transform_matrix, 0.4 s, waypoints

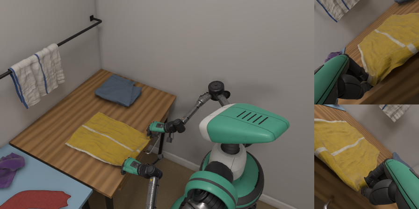R 489 -101 882, 31 5 -95, 93 19 31, 0, tips 14 44 123, 21 51 126, 2 46 125, -13 47 121, -27 49 109. L 471 152 881, 33 -2 -94, -94 5 -33, 0, tips 13 -46 123, 22 -51 126, 2 -49 127, -12 -47 122, -28 -49 109. Base. Camera 101 685 1952, 31 -67 -67, -87 -49 9
right matrix: -0.192 0.932 0.306 0.489 0.981 0.187 0.046 -0.101 -0.014 0.309 -0.951 0.882; gripper: 0.000; thumb: 0.014 0.044 0.123; index: 0.021 0.051 0.126; middle: 0.002 0.046 0.125; ring: -0.013 0.047 0.121; little: -0.027 0.049 0.109
left matrix: -0.051 -0.942 0.331 0.471 -0.999 0.048 -0.019 0.152 0.003 -0.331 -0.944 0.881; gripper: 0.000; thumb: 0.013 -0.046 0.123; index: 0.022 -0.051 0.126; middle: 0.002 -0.049 0.127; ring: -0.012 -0.047 0.122; little: -0.028 -0.049 0.109
base: 0.000 0.000 0.000

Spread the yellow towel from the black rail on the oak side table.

right matrix: -0.192 0.918 0.346 0.484 0.981 0.183 0.057 -0.103 -0.011 0.351 -0.936 0.872; thumb: 0.019 0.075 0.106; index: 0.019 0.031 0.116; middle: 0.005 0.038 0.120
left matrix: -0.051 -0.925 0.376 0.466 -0.999 0.048 -0.018 0.154 -0.002 -0.377 -0.926 0.871; thumb: 0.020 -0.078 0.105; index: 0.019 -0.030 0.116; middle: 0.005 -0.037 0.120
